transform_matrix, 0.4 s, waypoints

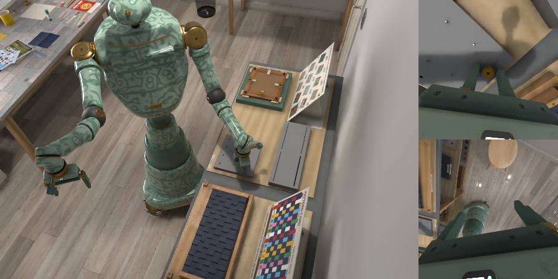R 576 -360 402, 0 1 -100, 0 -100 -1, 110. L 439 352 48, 0 0 -100, 100 -10 0, 39. Base. Camera 1355 40 1510, -61 10 -79, 24 97 -6
right matrix: 1.000 0.002 -0.005 0.576 0.002 -1.000 0.008 -0.360 -0.005 -0.008 -1.000 0.402; gripper: 0.110
left matrix: 0.097 0.995 0.000 0.439 0.995 -0.097 0.001 0.352 0.001 -0.001 -1.000 0.048; gripper: 0.039
base: 0.000 0.000 0.000

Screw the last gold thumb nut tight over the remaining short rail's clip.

right matrix: 1.000 0.000 0.000 0.575 0.000 -1.000 0.000 -0.360 0.000 0.000 -1.000 0.403
left matrix: 0.097 0.995 0.002 0.439 0.995 -0.097 -0.006 0.352 -0.006 0.002 -1.000 0.048; gripper: 0.014
